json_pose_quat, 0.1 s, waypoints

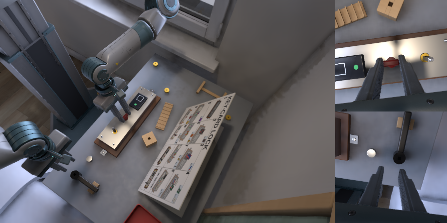R 348 -288 109, -1 0 -100, 2 -100 0, 30. L 390 -18 76, 26 0 -97, 1 -100 0, 31. Base. Camera 704 -260 852, -20 41 -89, 85 52 5
{"right": {"position": [0.348, -0.288, 0.109], "rotation": [0.001, -1.000, -0.008, 0.003], "gripper": 0.030}, "left": {"position": [0.390, -0.018, 0.076], "rotation": [0.000, 0.991, 0.005, 0.131], "gripper": 0.031}, "base": [0.000, 0.000, 0.000]}

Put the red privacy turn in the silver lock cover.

{"right": {"position": [0.349, -0.287, 0.110], "rotation": [-0.001, -1.000, -0.005, 0.000]}, "left": {"position": [0.392, -0.016, 0.080], "rotation": [0.000, 0.992, -0.001, 0.126], "gripper": 0.023}}
